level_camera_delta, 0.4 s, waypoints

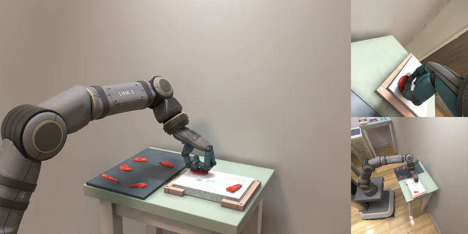R 54 354 805, 1 100 0, 88 0 -47, 0, tips 15 32 90, 16 47 90, 5 37 60. Base. Camera 378, 0 26 97, 100 1 0

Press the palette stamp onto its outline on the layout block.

R498512500500501500502t500495502i499506503m500500503 B500499500
